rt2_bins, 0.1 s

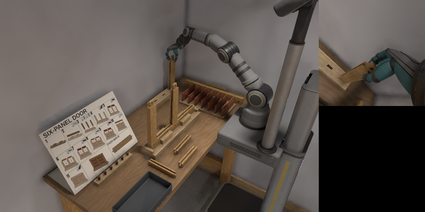R 657 -117 251, 0 0 -100, 100 6 0, 34, tips 13 16 105, 17 63 106, 4 63 106. Base. Camera -220 1212 979, 49 -67 -56, -81 -59 0

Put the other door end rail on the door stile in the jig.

0 128 128 126 128 128 128 147 128 128 128 128 128 128 128 128 128 128 128 128
